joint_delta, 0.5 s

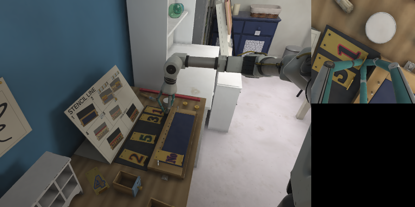R joints 36 60 -36 77 -115 80 3, 551 -460 16, 12 0 -99, -99 -5 -12, 0, tips 0 -7 199, 3 4 199, -5 4 199. Torso joints 411. Base. Camera 257 343 716, 32 -73 -60, -92 -39 -2

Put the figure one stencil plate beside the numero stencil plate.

R513529522571517558536518t500517493i481486489m519487490 B500500500
